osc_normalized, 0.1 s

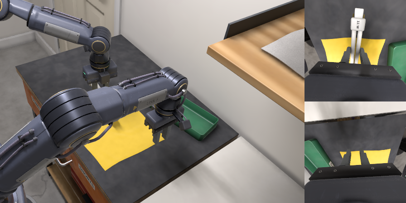R 554 -302 102, 0 0 -100, -100 5 0, 26. L 537 7 71, -1 0 -100, 99 -17 -1, 27. Camera 76 -701 832, 53 50 -68, 75 -65 10

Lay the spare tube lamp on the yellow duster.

[0.000, 0.000, 0.000, 0.000, 0.000, 0.000, 0.53, 0.020, -0.137, -0.007, -0.003, -0.006, 0.047, 0.55]
